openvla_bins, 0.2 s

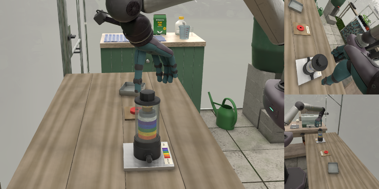R 21 -32 835, 0 94 35, 62 -27 73, 88, tips 15 -4 125, 21 98 125, 4 99 125, -12 99 122, -28 99 105. Base. Camera 499, 0 -94 -35

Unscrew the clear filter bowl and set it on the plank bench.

127 128 131 128 128 128 234 128 128 128 128 128 128 128 128 128 128 128 128 128 128 128 128 128 128
